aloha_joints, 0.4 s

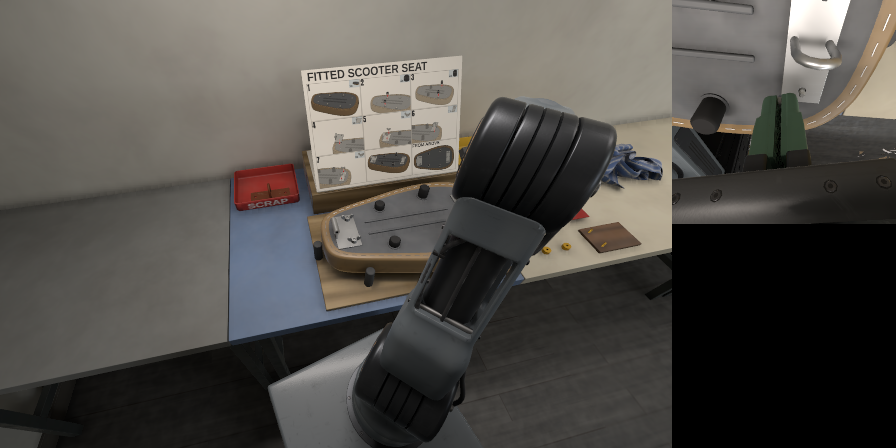R joints 58 17 106 0 58 -60, 288 -360 138, 0 1 -100, 5 -100 -1, 2. Torso joints 456. Base. Camera 9 133 647, 58 -28 -77, -43 -90 0
[1.008, 0.294, 1.848, 0.001, 1.009, -1.054, 0.02, 0.456, 0.000, 0.000, 0.000]

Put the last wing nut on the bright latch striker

[1.041, 0.345, 1.819, 0.005, 0.984, -1.600, 0.00, 0.456, 0.000, 0.000, 0.000]
